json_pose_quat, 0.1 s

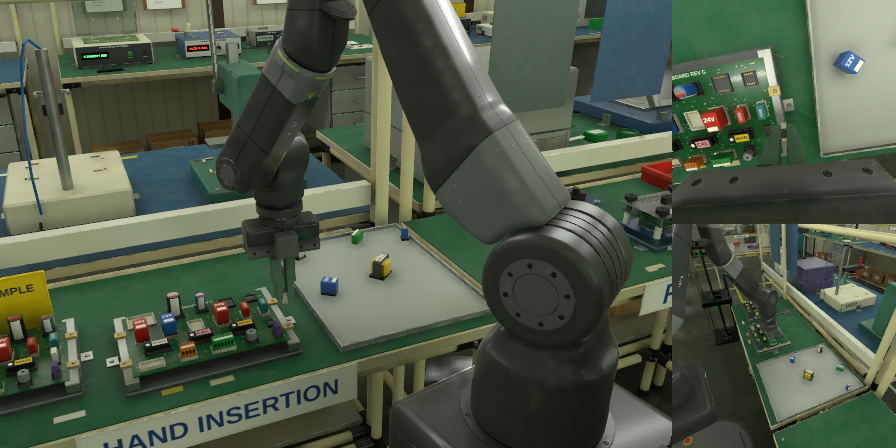R 489 93 74, 0 0 -100, -25 -97 0, 7. Camera -296 487 588, 77 -48 -42, -53 -85 -1
{"arm": {"position": [0.489, 0.093, 0.074], "rotation": [0.002, 0.992, -0.125, 0.000], "gripper": 0.007}}

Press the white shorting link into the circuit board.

{"arm": {"position": [0.482, 0.117, 0.064], "rotation": [0.002, 0.995, -0.095, -0.001], "gripper": 0.000}}
